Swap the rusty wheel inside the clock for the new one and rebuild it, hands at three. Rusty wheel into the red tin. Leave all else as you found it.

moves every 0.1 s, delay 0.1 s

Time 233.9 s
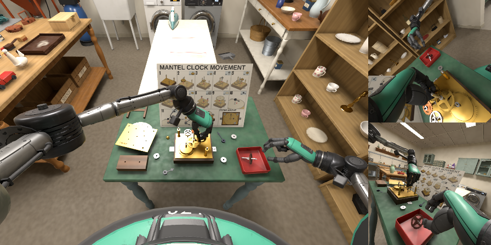C551 R581633315436576513457450575023t515528625i524566625m506565625r490540566l479539559e598587218 L517631335499600496402499519000t515459625i525446626m506450624r490459560l478459554e431563295 E500552

Lt501494498
Lr500500499
Li498504499l501500499
hold
hold
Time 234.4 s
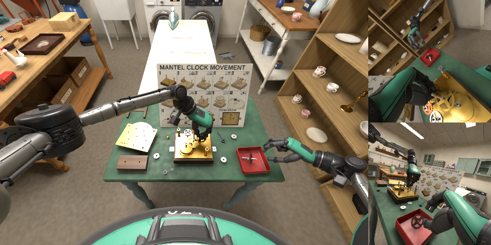C551 R581633315436576513457450575023t515528625i524566625m506565625r490540566l479539559e598587218 L517631335499600496402499519000t515459624i524446626m506450624r490459560l479459554e431563295 E500552

L499500500
L499497500
L501497499
L503498497
L503500496
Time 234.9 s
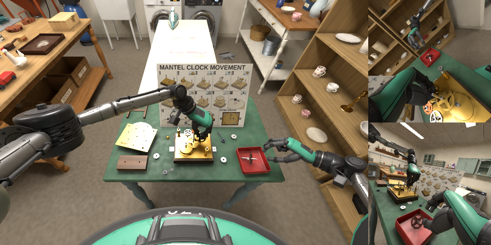C551 R581633314436576513457451575023t515528625i524566625m506565625r490540566l479539559e598587217 L517630335498600496402499519000t515459624i524446626m506450624r490459559l479459554e430563294 E500552

L502502496
L501503498
L500504499
hold
hold
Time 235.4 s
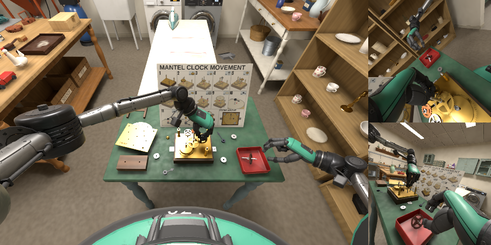C551 R581633315436576513457451575023t515528625i524566625m506565625r490540566l479539559e598587218 L518631334499600496402499519000t515459624i524446626m506450624r490459559l479459554e431564294 E500552

hold
L499500500
L499498500
L497497501
L496499501
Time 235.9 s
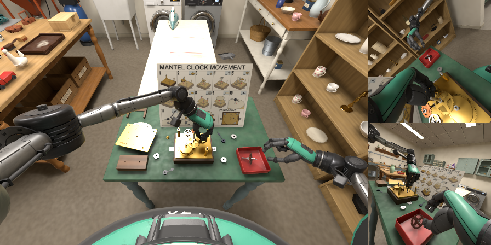C551 R581633314436576513457451575023t515528625i524566625m506565625r490540566l479539559e598587217 L518631333498600496402499519000t515459624i524446626m506450624r490459559l479459554e430563294 E500552

L496502501
L499505500
hold
L500502500
hold
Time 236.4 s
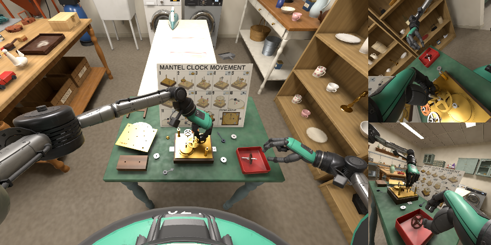C551 R581633314436576513457451575023t515528625i524566625m506565625r490540566l479539559e598587217 L517632334498600496402499519000t515459624i524446626m506450624r490459559l479459554e430564294 E500552

hold
L499501500
L499502500
hold
hold
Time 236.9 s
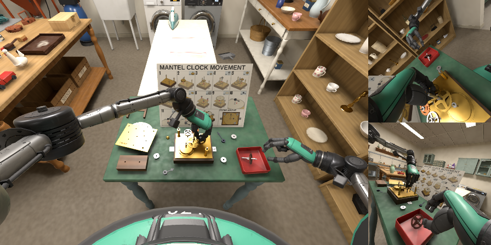C551 R581633314436576513457451575023t515528625i524566625m506565625r490540566l479539559e598587217 L516632334498600496402499519000t515459624i524446626m506450624r490459559l479459554e430564294 E500552

hold
L500499500
hold
Lt501498499i500502499m501498501r500500501l500500501
Lt501504500i500496499m501493501r500500502
Lt500508500i501491500m501489501r500503504l501503504
Lt500509500i500493499m500489501r500502504l501502504
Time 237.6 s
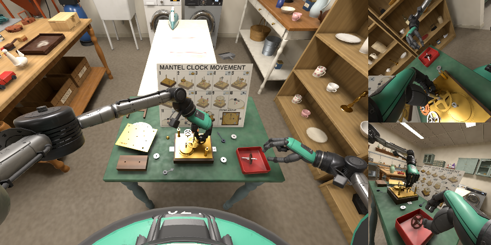C551 R581633314436576513457451575023t515528625i524566625m506565625r490540566l479539559e598587217 L516632334498600496402499519004t515462624i524442626m506445624r490460561l479460555e430564294 E500552

Lt500506500i499495499m500491501
Li499499499m500494500r500500502
Lm500499500r500499501l500500501
L500498500i500501500m500502500r500499501
L500490500
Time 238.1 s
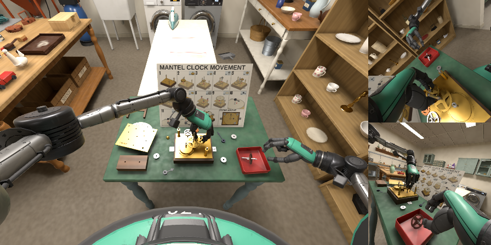C551 R581633314436576513457451575023t515528625i524566625m506565625r490540566l479539559e598587217 L516632334498600496402499519016t515468624i524438625m506437625r491460565l479462559e430564294 E500552

L500482500r500499501l500499501e494489504
L500479500
L500481500
L500488500
hold
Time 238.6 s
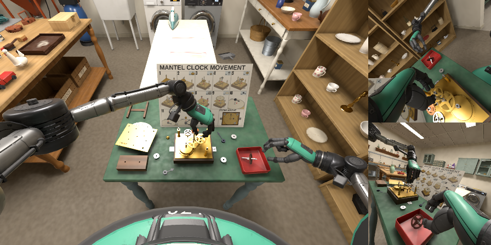C551 R581634314436576513457451575023t515528625i524566625m506565625r490540566l479539559e598587217 L517624334498600496402499519015t515468624i524438625m506438625r491459566l479461560e427560295 E500552

hold
hold
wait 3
L498488503501486500500
L496479507501472500500
L495481508501463500500
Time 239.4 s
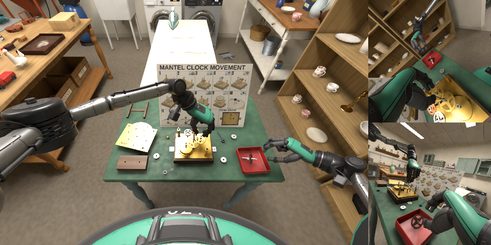C551 R580634314436576513457451575023t515528625i524566625m506565625r490540566l479539559e598587217 L516621335498600496400499507015t515468624i524438625m506438625r491459566l479461560e422558295 E500552

L496493506501461500500
L497499505501459500500
L498501506501459500500
L497502507501458500500
L496503507501458500500
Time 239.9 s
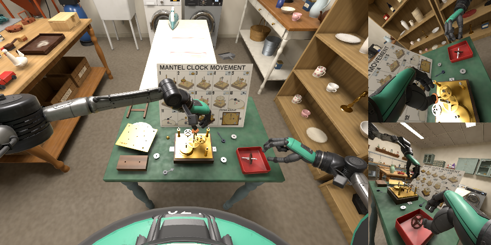C551 R581633314436576513457451575023t515528625i524566625m506565625r490540566l479539559e598587217 L514618338500600497419498442015t515468624i524438625m506438625r491459566l479461560e417557293 E500552

L496503508501458500500
L497504508501458501500e519514500
L497504507501458501500e524513502
L497505506501461502500e527512502
L497509505501471502500e523512500
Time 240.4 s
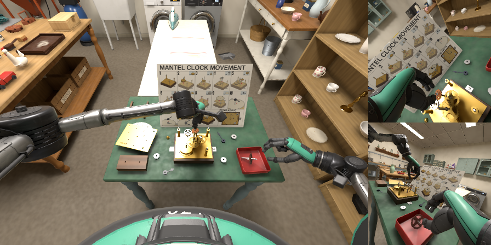C551 R581634314436576513457451575023t515528625i524566625m506565625r490540566l479539559e598587217 L512620343501600499484499401015t515468624i524438625m506438625r491459566l479461560e425564292 E500552

L498511503501482501500e516508499
L498509501
L499504500
hold
hold
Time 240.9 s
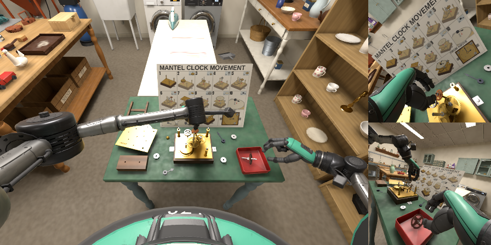C551 R581634314436576513457451575023t515528625i524566625m506565625r490540566l479539559e598587217 L512623344501600500500500400015t515468624i524438625m506438625r491459566l479461560e429567292 E500552

hold
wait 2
L499507500
L499513500
L499515500
L499511501
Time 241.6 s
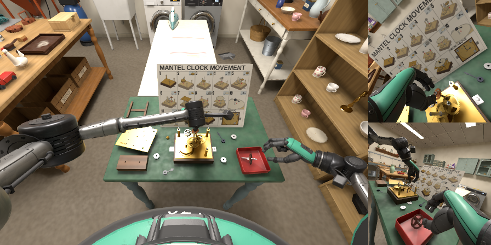C551 R581634314436576513457451575023t515528625i524566625m506565625r490540566l479539559e598587217 L511628344500600500500500400015t515468624i524438625m506438625r491459566l479461560e430568291 E500552

L500509500
L500508500
hold
L500502500
Lt500498500i500501500m500503500
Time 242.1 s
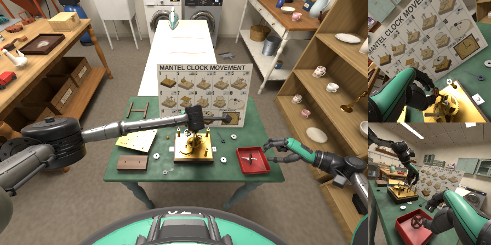C551 R581634314436576513457451575023t515528625i524566625m506565625r490540566l479539559e598587218 L511631344500600500500500400015t515468624i524438625m506438625r491459566l479461560e430569291 E500552

Lt500496500i500503500m500505500
hold
Lt501496501i500503501
Lt501500500i500499500
Lt501499500i500499500r500500498l500500498
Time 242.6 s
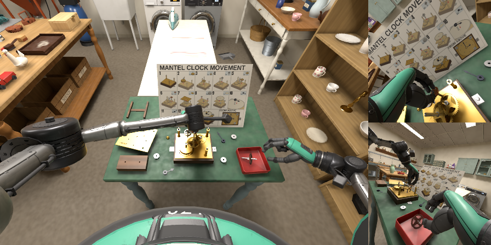C551 R581634315436576513457450575023t515528624i524566625m506565625r490540566l479539559e598587218 L511630344500600500500500400007t514464625i524441626m506443625r491459566l479461560e430569291 E500552

Lt501499500i500502500r499500500l500501500
L501501498t501498500
L503500496r500500501l500500501
L504500495
L505500495
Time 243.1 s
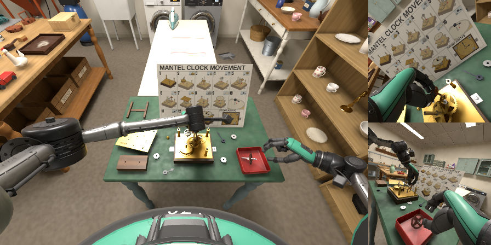C551 R581634314436576513457451575023t515528625i524566625m506565625r490540566l479539559e598587217 L512630342500600500500500400005t514463624i524443626m506443625r490459566l478461560e431570290 E500552

L505500495t501499500
L504500495
L504499496t501499500i500501500
L503499496t501499500
Lt501500500
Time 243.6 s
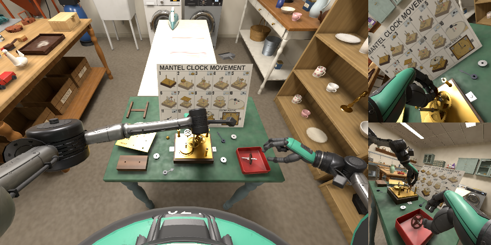C551 R581634314436576513457451575023t515528625i524566625m506565625r490540566l479539559e598587217 L514630340500600500500500400004t515462624i524444626m506443625r490459566l478461560e432570290 E500552

L501500499t500501500
L500499500
L500498500
hold
Lt499503500i500497500m500498500
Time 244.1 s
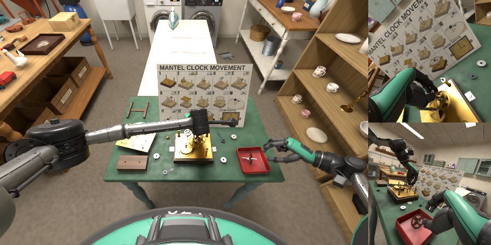C551 R581634314436576513457451575023t515528625i524566625m506565625r490540566l479539559e598587217 L515630340500600500500500400004t516463624i524444626m506443625r490459566l478461560e432570290 E500552

Lt499505500i500494500m500495500
hold
Lt500503500
hold
hold
L500498500
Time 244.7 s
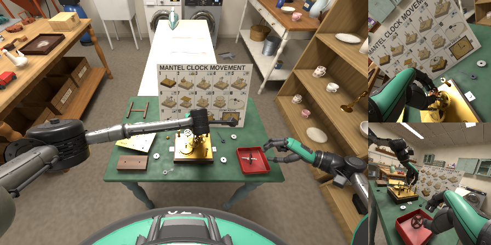C551 R581634314436576513457451575023t515528625i524566625m506565625r490540566l479539559e598587217 L515630340500600500500500400015t515468624i524438626m506438625r490459566l478461560e432570290 E500552

L500492500
L500484500
L500481500e498492506
L500483500
L500490499
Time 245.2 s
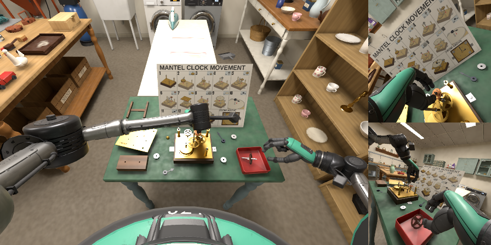C551 R581633314436576513457451575023t515528625i524566625m506565625r490540566l479539559e598587217 L515623340500600500500500400015t515468624i524438626m506438625r490459566l478461560e431568292 E500552

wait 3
L500500500
hold
hold
Lt500502500i500498500
Lt500511502i499487502m499507494
Lt500526502i497472502m499518476
Lt500537500i493463499m499518460
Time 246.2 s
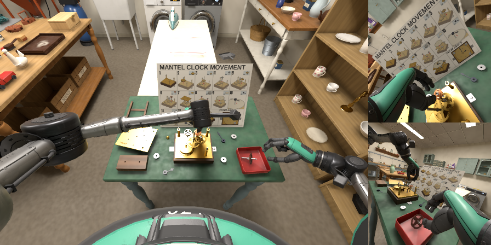C551 R581633314436576513457451575023t515528625i524566625m506565625r490540566l479539559e598587217 L515622340500600500500500400027t515478626i523425628m505447617r490459566l478461560e431567292 E500552

Lt501534497i494469496m501509463
Lt500521496i494483496m501500474
Lm501499488
Lm500500494
hold
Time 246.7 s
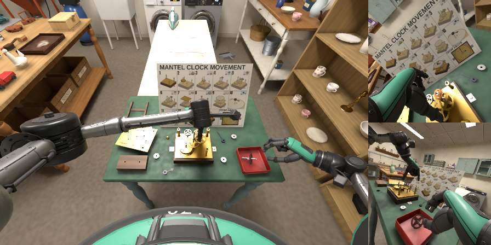C551 R581633314436576513457451575023t515528625i524566625m506565625r490540566l479539559e598587217 L515622340500600500500500400071t515511623i515395624m506456576r490459566l478461560e431567292 E500552

R500498500
R500496500
R500496500
hold
R500499500
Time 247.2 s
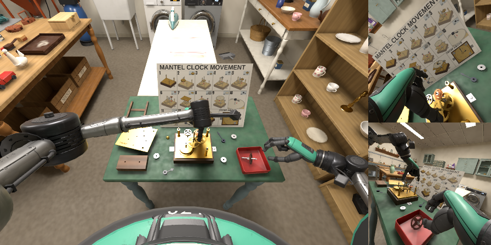C551 R581632314436576513457451575023t515528625i524566625m506565625r490540566l479539559e598586217 L515622340500600500500500400071t515512623i515395624m506456575r490459566l478461560e431567292 E500552

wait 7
Rt500497501i500505502m500497498
Rt500485502i498517503m499486488
Rt500471501i496530501m499479470
Rt500466498i496533497m500482457
Rt500473497i494523496m501492464
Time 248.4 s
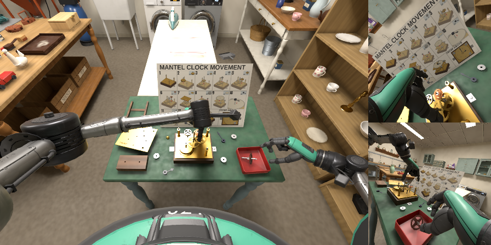C551 R581632314436576513457451575052t515502626i520594627m505544596r490540566l479539559e599586217 L515622340500600500500500400071t515512623i515395624m506456575r490459566l478461560e431567292 E500552

Ri495511497m501499482
Rm500499494
Rm500500497
hold
Rm500501498
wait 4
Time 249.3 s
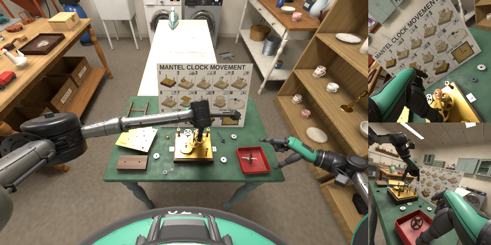C551 R581632314436576513457451575072t515488623i516605624m506543574r490540566l479539559e599586217 L515622340500600500500500400071t515512623i515395624m506456575r490459566l478461560e431567292 E500552

hold
R497499500500501500500t500503501 L499497500t500498501
R484496503498503500500t500511501i499494501 L493484501500500499500t500488502i500505502
R468493506496506499500t500516501i499489501 L484473502499501497500t500483502i500511502
R451490510494509499500i500489501 L465483504499502494500i500513501
R440488511492511499500t500511500i500488500e498497487 L446503505499504491500t500491499i500512500e440494479
R435486513491513499500t500506500i500494500e503495493 L435517506498505489500t500498499i500510499e432493468
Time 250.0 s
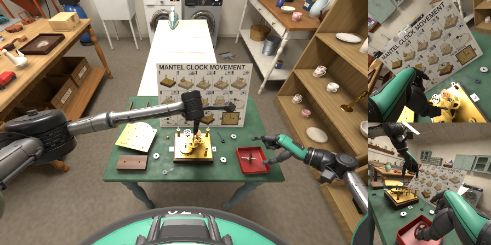C551 R566630318438577514464456582050t515503624i515594625m506543574r490540566l479539559e596586212 L505616341506600499498499400049t515496625i515407626m506456575r490459566l479461560e415565289 E500552

R434486513491513498500t500505500i500494500e506495502 L434519506498505488500t500496500i500505500e437490463
R436487512492513498500t500503500e499503509 L437518507498505488500t500497500i500502500e445488462
R438487512493512499500t500501500e481517511 L439518507498505488500t500491500i500505500m500500499r500500499l500500499e454485464
R439487513493512499500t500504500i500496500e455531510 L438518506498505488500t501500500i500502500r500501500l501500500e461483466
R438487514492513499500t501510500i501489500m500500498r500501498l500500499 L437518506498505488500t500494500i500509500m500500499r500500499l500500499e469482470
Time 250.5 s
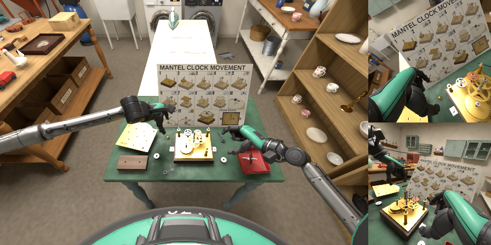C551 R531623325443581514483471594040t515510624i515586625m506543574r490540566l479539559e589592215 L471626345528596494488497401036t515488624i515417625m506456574r490460565l479461559e389558271 E500552

R441489513492513500500t500499500i500499500m501500500r499500500l500500501 L440518506498504489500t500503500i500499500m500500501r500500501l500500501e477482477
R445492512493512500500i500502500m500500501e440521514 L445516506499504490500m500500501e484485484
R449496511493511500500m500500501r500500501l500500501e458513518 L449514506499504490500e490495486
R452497511494510501500e471508523 L451514506499504491500e495508484
R453498511494509501500e477505526 L453514506499503491500e500519484
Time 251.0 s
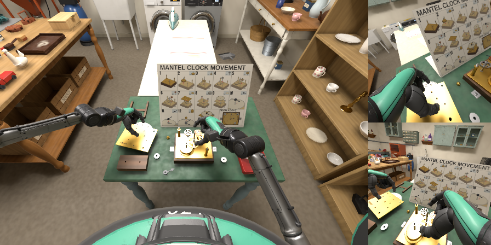C551 R503619331445582515503484599040t515509624i515584625m506543574r490540566l479539560e564602224 L444634348543589489480498402039t515491624i515416625m506456575r490460566l478461560e382554261 E500552

R449503511493510502500e477503530 L451515505499504491500e505524488
R442509512493512502500e476501535 L447516505499505490500
R439517513492512503500e476498539 L456516504500504491500
R441523513492512503500e477495541 L474517503500502494500
R457534510495509503500e490494536 L490513501500501498500
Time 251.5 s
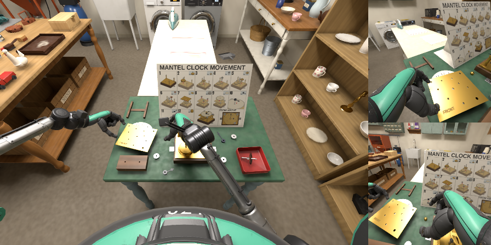C551 R477624336445582514520496598040t515509624i515584625m506543574r490540566l479539560e552602242 L423641350555582486475500403040t515491624i515416625m506456575r490460566l478461560e387565260 E500552

R478544505498505502500e503495526
R495544502e506497512
R500533500e501499503
R501519499
hold
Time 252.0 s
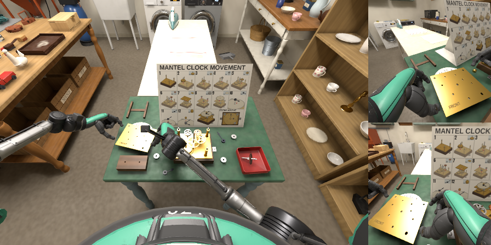C551 R468642338444581516526499597040t515509624i515584625m506543574r490540566l479539560e551600249 L422643350556582485474500403040t515491624i515416625m506456575r490460566l478461560e387566260 E500552

hold
hold
L501500500
hold
hold
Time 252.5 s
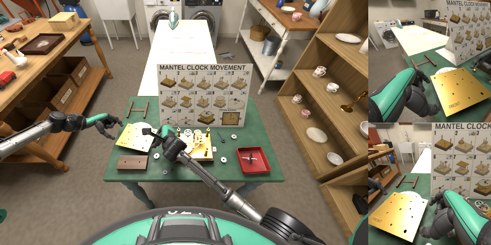C551 R468643338444581515526499597040t515509624i515584625m506543574r490540566l479539560e551600248 L422643350556582485474500403040t515491624i515416625m506456575r490460566l478461560e387566260 E500552

hold
R499508500 L500508500
R498516501 L502515501500499500500
R496518501500499500500 L504517500
R494514501 L505512499
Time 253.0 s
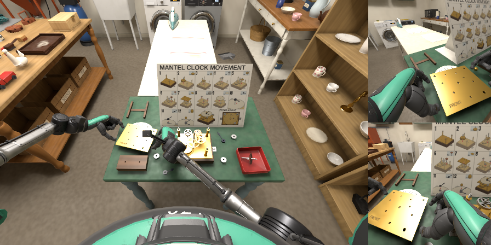C551 R467648339444581515525499597040t515509624i515584625m506543574r490540566l479539560e550600249 L423648350556582486475500403040t515491624i515416625m506456575r490460566l478461560e390569261 E500552

R493508501 L507506498
R492503502 L508502498
R491500502e494497508 L509499498
R491500502e497497510 L508499498
L507499498
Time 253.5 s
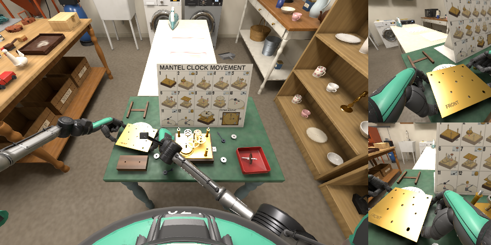C551 R464651339444582515525499597040t513509624i514585625m506543574r490540566l479539560e547599251 L426650349555582486475500403040t513491624i514416625m506456575r490460566l478461560e390570261 E500552

Rt503501500
L506499499t503500500
Rt504501500 Lt504500501i502500501
Rt505500501
Rt505500501i502499501 Lt505500501i503500501
Lt504500500i502502500
R496496500t506501500 L505498499t503493500i502508500m500500498r500500498l501500498
R496493500t504504500i502495500 L506495499t503486499i502515499m500500497r500500497l501500497
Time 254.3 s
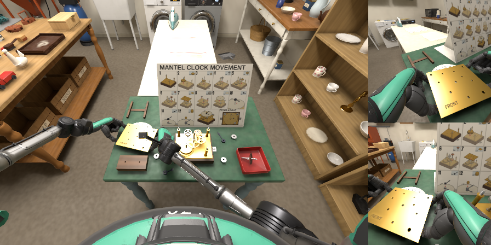C551 R464651339444582515525499597040t513509624i514585626m506543574r490540566l479539560e547599252 L426649349555582486476500403039t513490625i514416625m506456574r490460566l479461560e390569260 E500552

R496490500t503510499i502488499m500500497r500500497l500500498 L506492499t503483498i502517498m500500497
R497487500t503517499i502483498l501500497 L506489499t503491499i502509499m500500497r500500497l501500497
R497485500t503514499i502488499m500500497r500500497 L505487498t502500500i502500500m500500497r500500497
R497483500t502505500i501497500m500500497r500500497l501501497 L504485498t501506501i501495501m500500497l500500498
R497485500t502497501i501503501m500500497r500500497 L505487499t502507501i501494501m500500497r500500497l500500498
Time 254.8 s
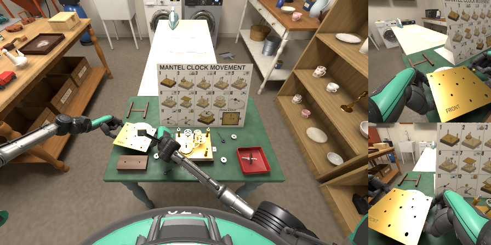C551 R464645339444582515526499597021t513522624i515573624m506543571r490540562l479539557e548599251 L426644349555582486476500403023t513479624i515426624m506456569r491460561l479461556e387567259 E500552

Rt502494501i501505501m500500497r500500497l500500498 Lt502507501i500494501m500500497r499499498l500499498
R497495500t502493501i501505501m500500497r500501498l500500498 Lt503506500i501494500m500500499l500499499
Rt502493500i501505500l500501499 L504499499t503505500i501495500m500500501r499499501l500499501
Rt502494500i501504500m500500501r499501500l500501500 Lt503505500m500500503r500500502l500500502
Ri501503500r499500502l500500502 Lm500500503r500500503l500501502
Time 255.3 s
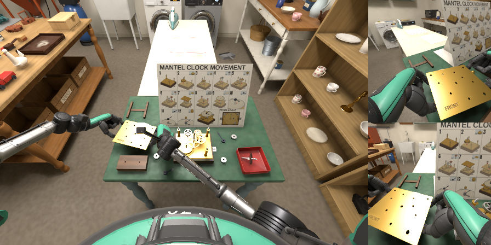C551 R464644340444582515526500597032t513515624i514580625m506544567r490541560l479540554e548599251 L426643349555582486476500403032t513486624i514420625m506456568r490459561l479460555e387566258 E500552

R497497499t502496500m500500503 Li501497500m500500503l500501502
Ri501502500m500500503r500500503l500499502 Lr500500502
Lm500500502l501500501
R498495500m500500502r500500502l501500501 L505496499i501498501r500500501l501500501
R502483499500499500500i501501500l501500501 L509484498r500500501
R508468498500498500500m500500501 L514470497500499500500t502503500
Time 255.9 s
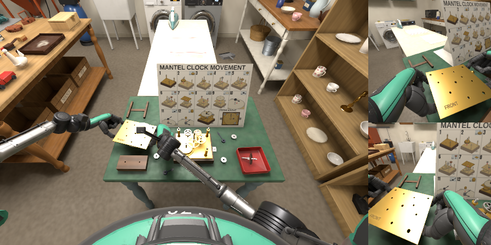C551 R464642339445582515526500597035t512513624i513582625m506543571r490541563l479540557e549599251 L427641349556582486476500403035t513487624i514418625m506457572r490459564l479461558e386565258 E500552

R513457497r500500501l500500501e520499505 L519459495
R519456497500497500500m500500501e531496513 L525457493500498499500
R528464496500495500500e540494512 L534465491500497499500m500500501l500500501
R537474496500494500500e540496500 L542476489500496499500
R543482495500494500500 L548483488500496499500
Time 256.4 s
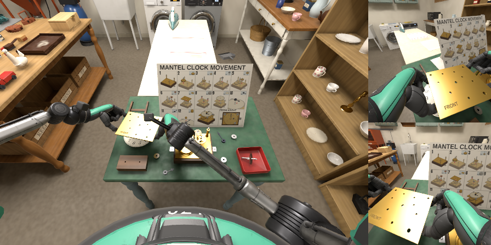C551 R477625338444582512521499598035t513512624i513582625m506543572r490541564l479540558e564598254 L439624346556582489481500402036t512488624i514418626m506457573r490459564l479461558e379554254 E500552

R545485494500494500500 L549485488500496499500
R546487494500494500500 L550487487500496499500
R545487494500493501500 L551487487500495499500
R545487494500493500500 L551488487500495499500
R545488494500493500500 L551488487500495499500
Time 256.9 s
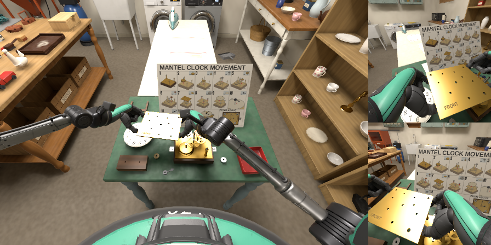C551 R501619335444582507512500599036t513512624i513583625m506543572r490541564l479540558e586593249 L462618340557582494490500401036t512489624i514418626m506457573r490459564l479461559e379554256 E500552

R545490495500494500500e546474492 L551490487500495499500e513520510
R545492494500494500500 L551492487500495499500
R545494494500493500500 L552495487500495499500
R543498494500493500500 L549498488500495499500
R530506495 L537505491
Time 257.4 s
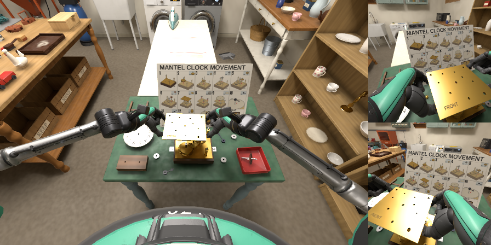C551 R524616333444583502503500600036t513512624i513583625m506543573r490541564l479540558e607578243 L486616334558581499499499400036t512489624i514418626m506457573r490459564l479461559e388566260 E500552

R515513497500497501500 L522512494
R503510498 L509511497
L504504499501500499500
L503499499
R497499499 L504498499500500500500
